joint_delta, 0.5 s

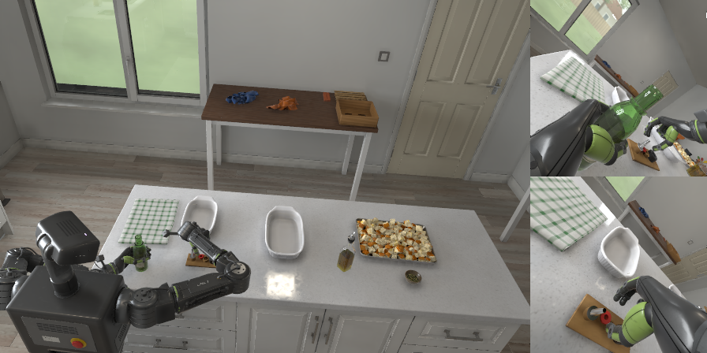R joints 81 59 -83 112 52 -75 53, 514 -272 69, -2 -15 -99, 100 2 -2, 40, tips 15 20 124, 24 74 125, 6 74 125, -10 40 66, -22 39 59. L joints 59 33 -101 119 139 54 7, 434 -71 79, 26 -96 -8, -97 -26 -2, 17, tips 15 -33 122, 21 -70 124, 4 -60 124, -13 -65 121, -28 -82 109. Torso joints 447. Base. Camera -673 -597 1367, 81 4 -59, 9 -99 6

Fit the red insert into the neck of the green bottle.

R480503490497477522509501t500500500i500500500m500500500r500500500l500500499 L494499501494495497500485t502477492i500510499m501506498r500504499l500500500 T501 B500500500
